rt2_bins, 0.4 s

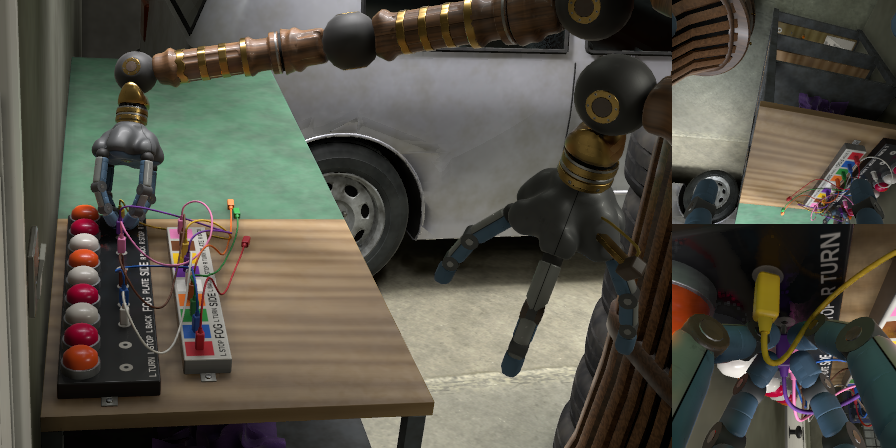R 845 -432 62, 10 57 -82, -60 69 41, 17, tips 0 -18 179, 17 0 179, 1 19 179, -19 -1 179. L 395 367 322, 5 -20 -98, 53 83 -15, 195, tips 0 110 179, 110 0 179, 0 -110 179, -110 0 179. Base. Camera 892 1336 885, -23 -88 -42, -97 21 10

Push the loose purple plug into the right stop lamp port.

0 128 130 124 128 128 128 252 128 128 128 128 128 128 127 128 128 129 128 128 128 128 128 128 128 128 0 128 128 128 128 128 128 128 128 128 128 128 128 128 128 128
